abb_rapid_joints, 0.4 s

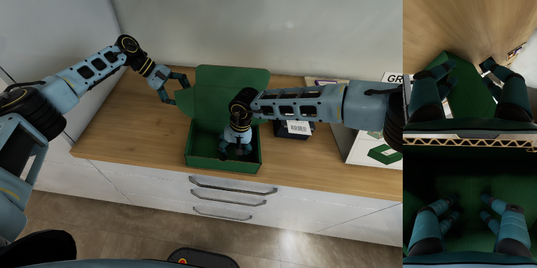R joints 98 12 -123 82 -77 61 150, 484 -38 17, 0 0 -100, -8 100 0, 37, tips 19 -27 131, 19 27 131, -19 27 131, -19 -27 131. L joints 75 38 -75 55 -59 74 -27, 606 169 131, 4 -71 -70, 79 -40 45, 47, tips 18 32 131, 19 -32 131, -19 -32 131, -19 32 131. Torso joints 771. Base. Head 10 53. Camera 124 14 563, 60 11 -80, 17 -98 0
T_ROB_R: MoveAbsJ [97.8,11.8,-122.8,82.1,-76.7,60.8,150.3], vmax, fine, tool0;
T_ROB_R: g_MoveTo 37.3;
T_ROB_R: Set_thumb [18.6,-26.7,131.0];
T_ROB_R: Set_index [18.6,26.8,130.8];
T_ROB_R: Set_middle [-18.6,26.6,130.7];
T_ROB_R: Set_ring [-18.6,-27.0,130.9];
T_ROB_L: MoveAbsJ [74.9,37.8,-75.2,55.2,-58.7,74.5,-27.5], vmax, fine, tool0;
T_ROB_L: g_MoveTo 47.0;
T_ROB_L: Set_thumb [18.2,31.5,131.3];
T_ROB_L: Set_index [18.6,-31.6,131.1];
T_ROB_L: Set_middle [-18.6,-31.5,130.9];
T_ROB_L: Set_ring [-18.6,31.6,131.2];
Set_torso [770.9];
Set_base [0.0,0.0,0.0];
Set_head [10.1,52.7];

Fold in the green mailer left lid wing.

T_ROB_R: MoveAbsJ [96.7,11.4,-123.3,81.3,-77.2,59.9,150.3], vmax, fine, tool0;
T_ROB_R: g_MoveTo 41.8;
T_ROB_R: Set_thumb [19.4,-28.0,131.9];
T_ROB_R: Set_index [18.6,29.6,132.5];
T_ROB_R: Set_middle [-18.6,30.7,132.8];
T_ROB_R: Set_ring [-18.6,-28.1,131.9];
T_ROB_L: MoveAbsJ [74.9,36.7,-75.5,55.2,-59.5,73.3,-26.5], vmax, fine, tool0;
T_ROB_L: Set_thumb [18.2,31.7,131.3];
T_ROB_L: Set_index [18.6,-31.7,131.2];
T_ROB_L: Set_middle [-18.6,-31.9,131.0];
T_ROB_L: Set_ring [-18.6,31.5,131.2];
Set_torso [770.0];
